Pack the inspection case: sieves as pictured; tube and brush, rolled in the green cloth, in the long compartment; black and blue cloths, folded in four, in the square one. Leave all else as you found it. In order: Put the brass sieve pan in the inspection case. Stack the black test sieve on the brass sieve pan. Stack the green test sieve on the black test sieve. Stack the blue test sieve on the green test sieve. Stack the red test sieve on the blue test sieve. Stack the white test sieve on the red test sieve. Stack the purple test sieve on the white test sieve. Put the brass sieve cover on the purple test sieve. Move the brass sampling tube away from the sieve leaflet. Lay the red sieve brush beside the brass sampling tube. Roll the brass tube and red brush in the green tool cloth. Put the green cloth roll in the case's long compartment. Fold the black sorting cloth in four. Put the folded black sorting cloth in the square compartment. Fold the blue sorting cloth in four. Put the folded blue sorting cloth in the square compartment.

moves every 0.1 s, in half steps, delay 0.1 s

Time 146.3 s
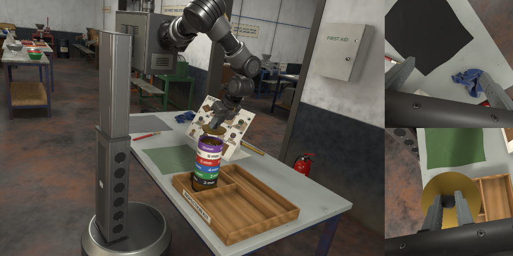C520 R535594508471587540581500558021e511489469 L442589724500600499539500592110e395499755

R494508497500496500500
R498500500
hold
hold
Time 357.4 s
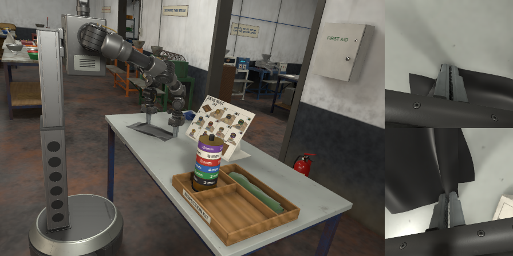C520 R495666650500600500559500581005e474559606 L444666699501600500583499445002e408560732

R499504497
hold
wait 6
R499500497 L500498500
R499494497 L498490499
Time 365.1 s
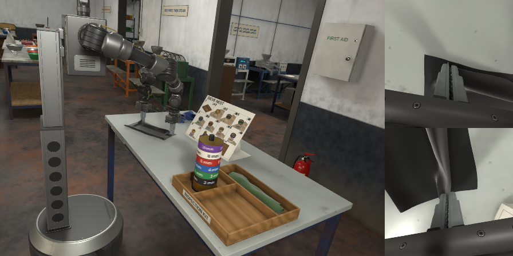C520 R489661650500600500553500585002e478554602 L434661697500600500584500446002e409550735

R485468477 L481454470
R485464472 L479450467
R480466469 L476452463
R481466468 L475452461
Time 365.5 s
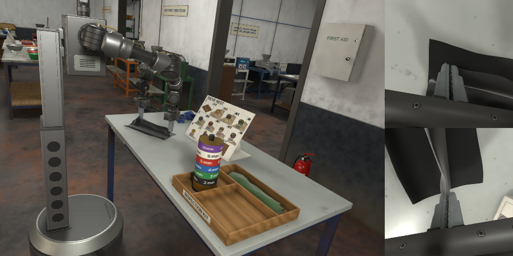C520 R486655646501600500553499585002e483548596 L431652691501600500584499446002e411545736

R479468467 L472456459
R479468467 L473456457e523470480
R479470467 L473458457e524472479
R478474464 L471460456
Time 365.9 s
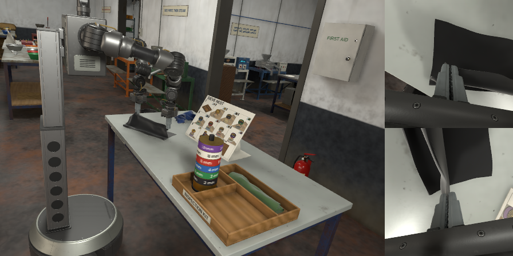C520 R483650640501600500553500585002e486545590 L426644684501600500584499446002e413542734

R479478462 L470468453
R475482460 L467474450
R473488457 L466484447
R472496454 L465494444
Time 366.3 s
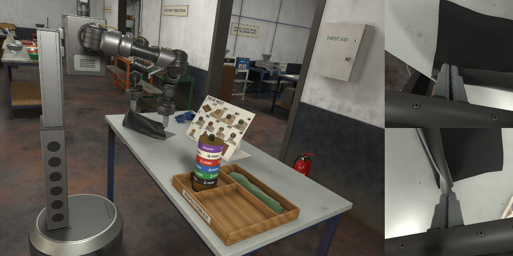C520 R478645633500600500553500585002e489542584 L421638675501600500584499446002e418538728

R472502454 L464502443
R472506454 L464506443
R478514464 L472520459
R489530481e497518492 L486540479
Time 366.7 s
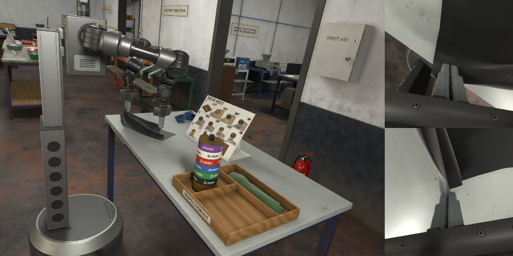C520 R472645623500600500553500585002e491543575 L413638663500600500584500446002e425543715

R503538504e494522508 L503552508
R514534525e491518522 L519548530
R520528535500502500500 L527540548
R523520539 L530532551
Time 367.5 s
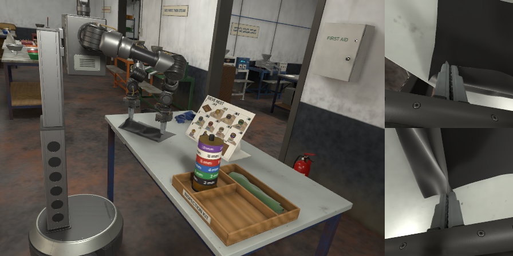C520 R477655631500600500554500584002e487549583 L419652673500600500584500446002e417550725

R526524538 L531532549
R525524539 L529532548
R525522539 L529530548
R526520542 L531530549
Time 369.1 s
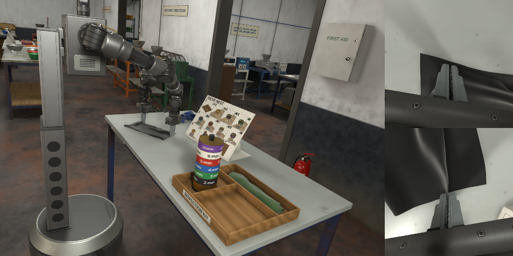C520 R490665651500600500554500584002e475558605 L435665698500600500584500446002e408555735

R500500513 L499500511500502500500
R501500516500502500500 L498502513
R501502516 L500502513500502500500
R500506513 L500506509
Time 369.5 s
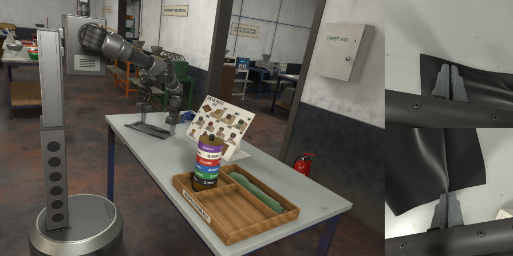C520 R490665654500600500554500584002e473558607 L435665699500600500584500446002e407555736

R501508507 L502506505
R503508504501502498500 L501506503
hold
hold
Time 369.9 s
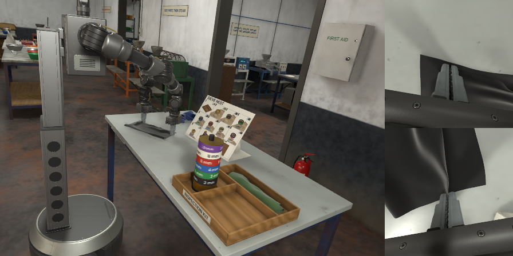C520 R490666655500600500555500584002e471559610 L435666701500600500584500445002e407555736

hold
R504504506500500500511 L496502504500500500511
R506504510500500500516 L492502507500500500516
R506504510 L490504506
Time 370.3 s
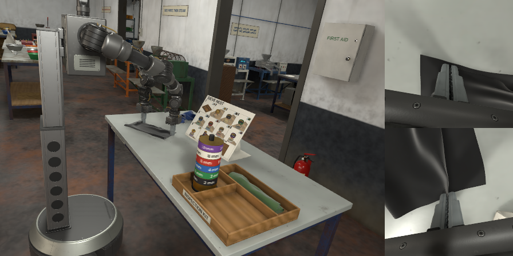C520 R490666656500600501555500583002e470560611 L435666701500600500584500445009e406555737

R504504506500500500521 L494502504500500500506
R502504505 L494502504
R503504504500500500505 L494502504502500501506
R504504506 L494502504
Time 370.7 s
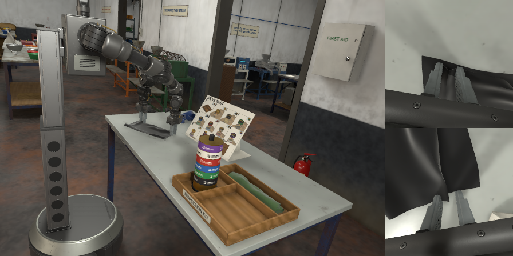C520 R491666657500600500555500583023e469560612 L434666702500600500584499445022e405555738

R504504506498500499505 L494502504500500500505
R504504506 L494502504
R504504506500500500503 L494502504500500500504
R504504504
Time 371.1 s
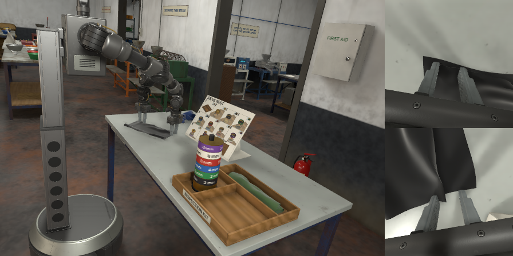C520 R492666658500600500555500583034e466561615 L432666703501600500584500445033e404555738

R503500504 L496500503
R501486503 L497492501
R501470498 L498478504
R493454483500510500500 L499460506
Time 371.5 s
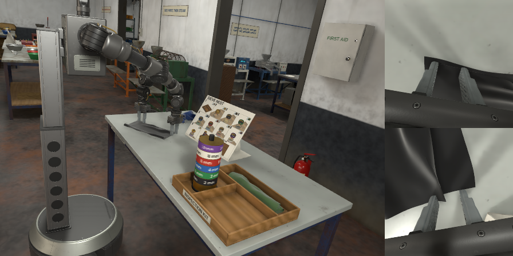C520 R492665659500600500555500583037e468559614 L431665703500600500584500445037e404554740

R484446465500522500505 L498446513500500500504
R478442451500532500500e568452424 L497438519
R477442444500534500507 L498438526499500502506
R477448448500532500500 L497446528
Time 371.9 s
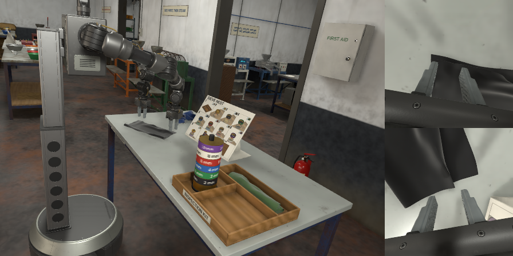C520 R489654652500600500567500574044e481550600 L431655706501600500584500445043e402545745

R480456456500526500500 L496454525
R483468467499520502500 L497466519e494468512
R489478474499514502500 L498474513
R494488486499508502500 L499486506
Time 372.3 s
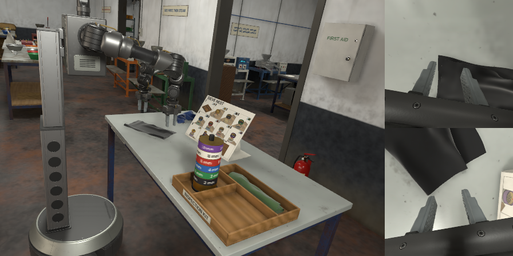C520 R486647645501600500578499563044e485547592 L431647710500600500584500445043e400540748

L499494502500500500500
hold
hold
hold
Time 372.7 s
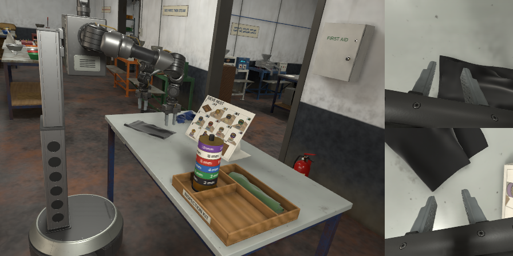C520 R485645643500600500580500560044e486546590 L431645711500600500584500445043e399538748

R497502496 L496500494500506500500
R496502496500498500500 L493502487500514500500
R494504495500494500500 L488502480500524500500
R492506494500492500500 L485502477500532500500
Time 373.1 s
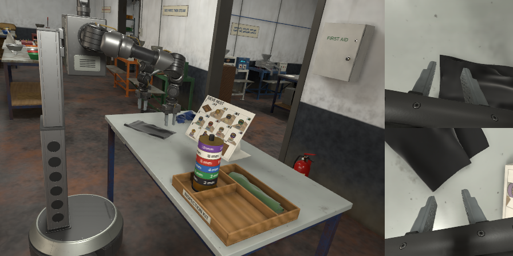C520 R485645643500600500580500560044e486546590 L430645710500600500581500442043e400538748

R491508491500490500500 L483500471500536500500
R491506491500490500500 L481502468500538500500
R491506491500490500500 L481502468500540500500
R489506490500490500500 L481502468500540500500
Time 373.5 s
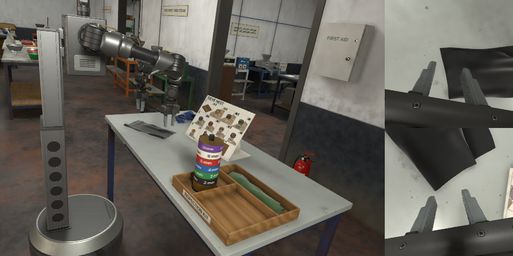C520 R483647642500600500576500565044e486547589 L427646705500600500566500425043e402539746

R489508490500490500500 L482500469500538500500
R490508493500490500497 L481502468500540500497
R491508491500490500500 L481502468500540500497e520496483
R491506491500488500500 L480502469500540500500e518500482
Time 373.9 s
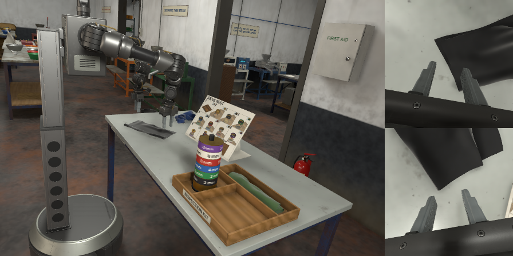C520 R481648640500600500571500570044e486548588 L423646699500600500544500410043e404539744

R489506490500490500500 L482500469500538500500e511510488
R488508492500490500500 L481502468500538500500e502526492
R490510493500490500500 L481502468500538500500
R492512494500490500500 L482502469500540500500
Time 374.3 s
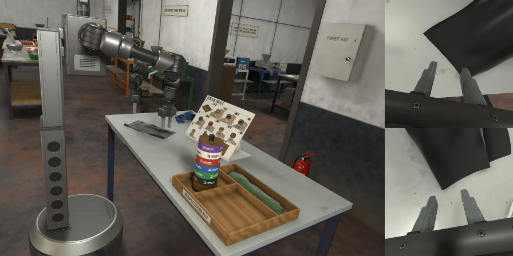C520 R479649638500600500566500575041e487548587 L420646693500600500518500402040e407541741

R494514495500490500500 L482508469500540500500
R492516494500490500500 L481516466500540500500
R494516495500490500500 L482524464500538500500
R493518496500490500500 L482530464500538500500
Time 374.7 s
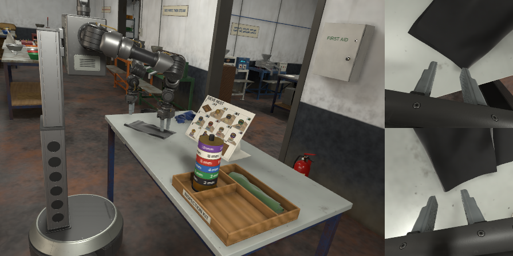C520 R478653637500600500560500580041e486550587 L416648686500600500488500401040e410546736

R495520497500490500500 L482536464500538500500
R493522496500490500500 L482536464500538500500e506544474
R495520497500490500500 L484532465500536500500e498552477
R495518497500492500500 L486526470500530500500
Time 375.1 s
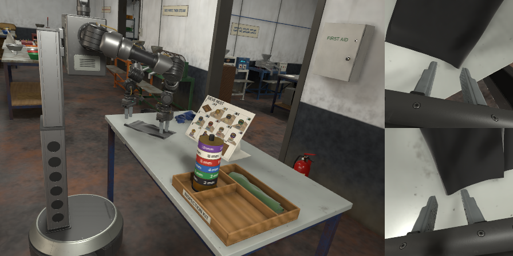C520 R477657636500600500554500584041e485553587 L412655679500600500463500407040e412554730

R496512500500494500500 L490520479500522500500
R496510498500496500500 L492516485500516500500
L496508491
hold
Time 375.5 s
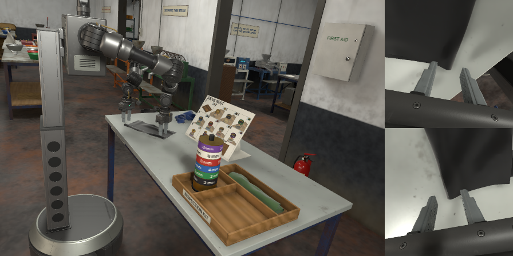C520 R476659636500600500551500586041e485554587 L410659675500600500450500414040e412558728

hold
hold
R497506501 L500506500
R496514500 L498514499
R494522499 L498522499
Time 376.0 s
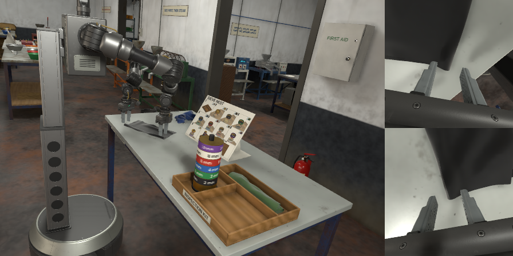C520 R476659636500600500551500586041e485554587 L410659674500600500450500414040e412558728

R495524497 L498526499500502500500
R495524497 L498524499
R496522498 L498522499
R498516499 L498516499
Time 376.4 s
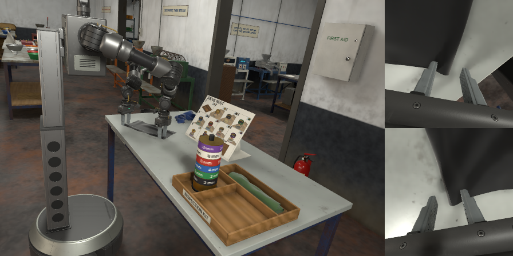C520 R475664636500600500551500586041e483557588 L410664674500600500449500414040e411562727

R498512499 L498512499
hold
hold
hold
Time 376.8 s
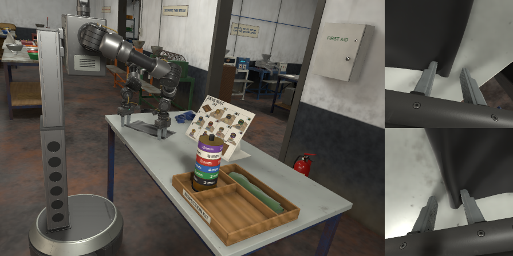C520 R475666635500600500551500586041e483559588 L410666674500600500449500414040e410564727

R501502503500500500492 L501502503500500500493
R504502506500500500486 L504502506500500500487
R504502509 L504502509
R503502508499500502488 L504502509497500501494
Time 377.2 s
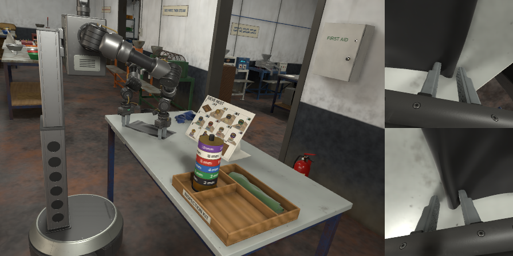C520 R475666636501600500551499586027e483559588 L410666675500600501449501414027e410563727

R504502506 L503502508
R504502506500500500495 L504502506500498500495
R504502506500500500500 L504502506
R502504505500500500495 L504504506500500500495
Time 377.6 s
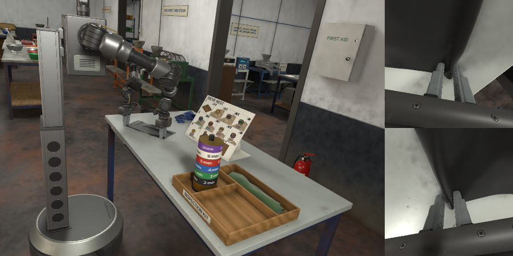C520 R476666637500600500551500586017e482559589 L411666676500600500449500414017e409563728

R504502506 L504504506
R504502506500500500496 L503504508499500502496
R505502507 L504504509
R504504506500500500495 L504504509500500500495
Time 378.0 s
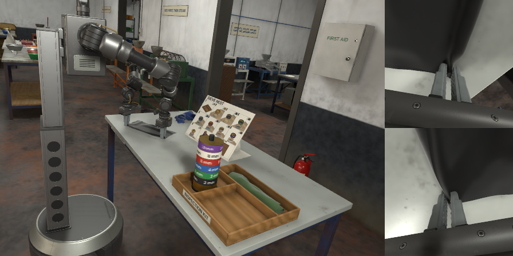C520 R476666638500600500551500586008e482559590 L411666677500600500449500414009e409562729

R504502504 L503504508500500500495
R503502504 L503504508
hold
hold
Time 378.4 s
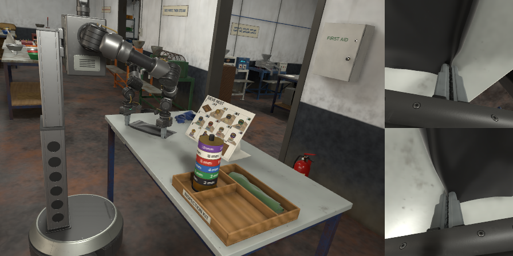C520 R477666639500600500551499586003e481559591 L412666678500600499449500414002e408562730

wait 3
R501494503 L501494503
R503484504 L500484504502502501500
R504470506e509474505 L504470506
R504460509 L504460509
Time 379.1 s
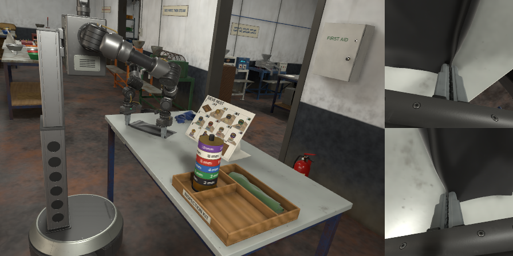C520 R477664640500600500551500586003e482557591 L412664679500600500449500414002e409560730

R507448513 L509450513
R511442519 L511442519
R514436525502502501500 L514436525501500498500
R518434531504502497500 L518436531504500497500e507436517
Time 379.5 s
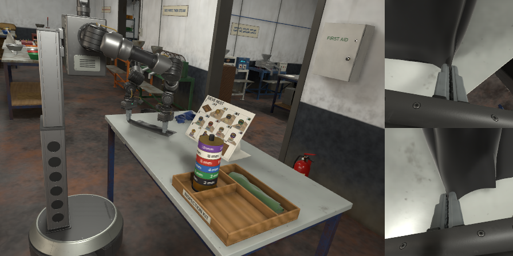C520 R479654643501600501551499586003e484549592 L414654681500600500448500414002e410551734

R521436533506500496500 L519438537507500495500
R521438538509500496500 L523438539509500496500
R524444537509500496500 L522442540509500496500
R524446541510502494500 L526446542512502495500
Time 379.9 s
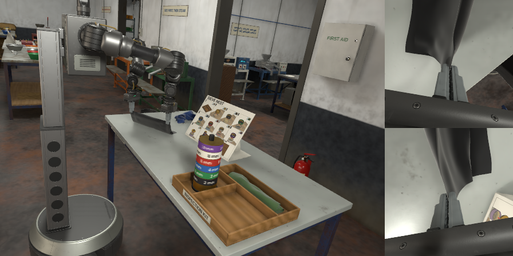C520 R483642649503600505552494585003e486542593 L418642688503600504449505414002e411539737

R524448546510500494500 L526448547512502495500
R523450548510500494500 L525450548512500495500
R524452550511502492500 L524452555510500494500
R525454553511502492500 L526456556511502492500
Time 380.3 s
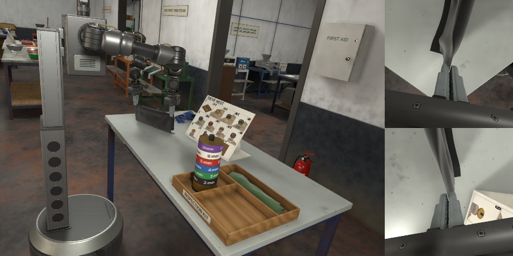C520 R487633657506599511551488585003e486537595 L422633696507599511448513415002e410531739

R529458553513502493500 L529460557513502493500
R534466548513502491500e496478516 L538466553514502494500
R549478541516502490500 L553476547515502492500
R559486534516502490500 L562486541516502490500
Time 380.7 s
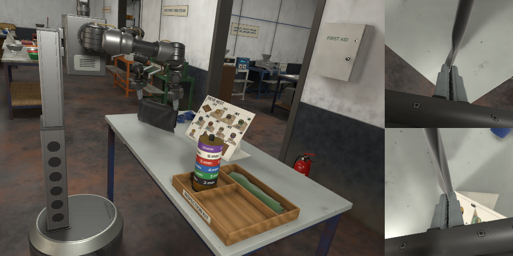C520 R493624668512597519552477582003e485532599 L429624708512597519448523418002e407522742

R560494524513502491500 L561494531513502491500e514492485
R551496519510502494500 L554498523510502494500e514494485
R538500513507502495500 L541498516507502495500e513496487
R527498509506502496500 L528498512506502496500
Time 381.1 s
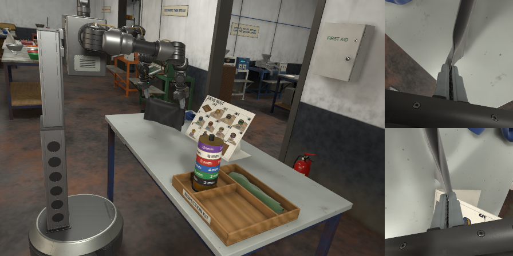C520 R503623672517595526551469580003e485533598 L440623714517595526448531420002e409521740

L513500505
R505500498 L504500500
hold
hold
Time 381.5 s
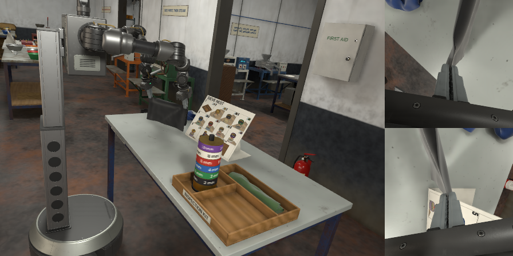C520 R507623674519594529552466579003e485533598 L443623715518594529448534422002e411521739

hold
hold
hold
R499498502
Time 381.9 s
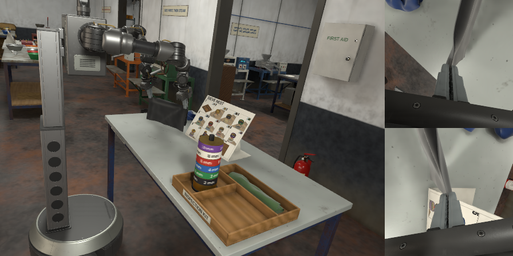C520 R507623673519594529552466579003e485533598 L443623715518594529448534422002e411521739

hold
L499500502
hold
hold
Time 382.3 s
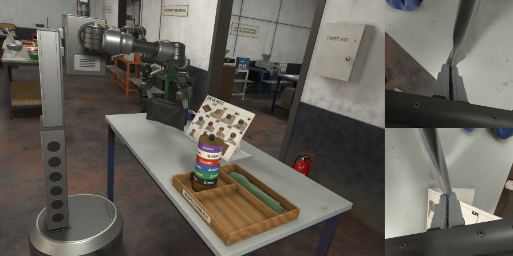C520 R507623674519594529552466579003e485533598 L443623715518594529448534422002e411521739

hold
hold
hold
hold
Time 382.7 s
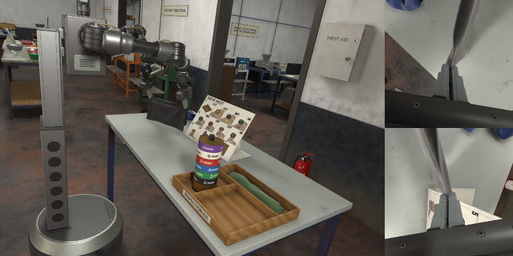C520 R507623674519594529552466579003e485533598 L443623715518594529448534422002e411521739

hold
hold
hold
hold
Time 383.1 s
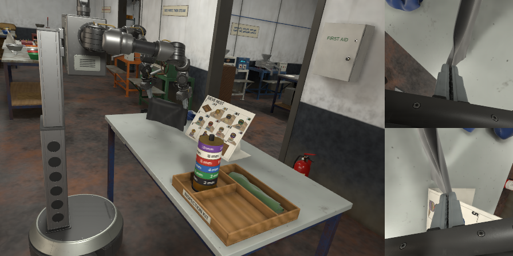C520 R507623674519594529552466579003e485533598 L443623715518594529448534422002e411521739

hold
hold
hold
R498510499501500498500 L499510497501500498500
R497520496504500497500 L497520496502500496500
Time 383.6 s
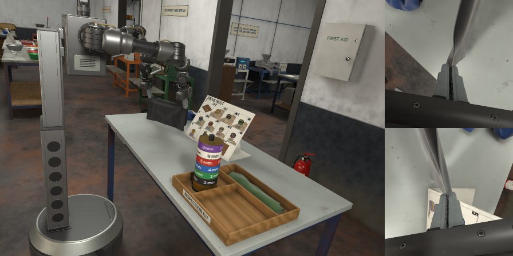C520 R507623674519594529552466579003e485533598 L443623715518594529448534422002e411521739

R495534493504500497500 L495534493504500497500
R493540487506500496500 L493540487506500496500
R486544479507500495500 L488542478507500495500
R483540471509500496500 L483540471507500495500
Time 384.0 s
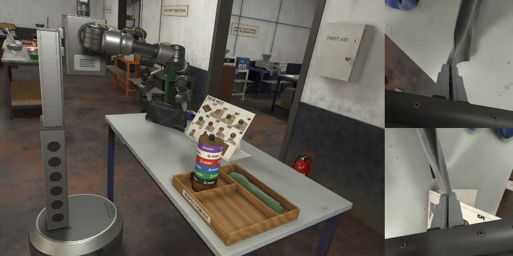C520 R506630672521593531551463578003e486539594 L442630714521593531449538423002e414528736

R479538467506500496500 L478538469507500495500
R477534466506500496500 L477536466506500496500
R475536465 L475536465505500498500
R477534466504500497500 L475534465504500497500
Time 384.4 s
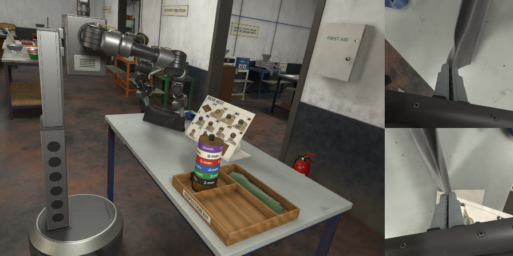C520 R501637666523591535550458576003e488545586 L438637707524591535450542424002e418536728

R477534466504500497500 L476532463504500497500
R476534463504500497500e505518464 L475532460
R475532460 L475532460503500499500e522536448
R475530460503500499500 L474532462503500499500e525526441
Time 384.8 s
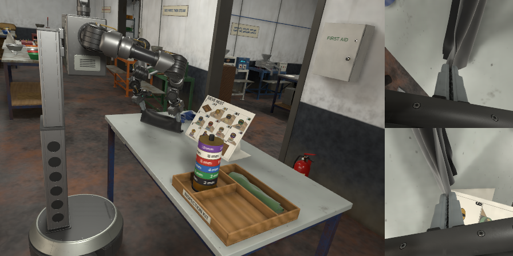C520 R497644659525589537549455575003e489549580 L434644700524590537451544425002e422544720

R474532462503500499500 L474534462503500499500e527522433
R474534462 L474532462503500499500e522526435
R474534462503500499500 L474532462503500499500
R476532463 L474532462
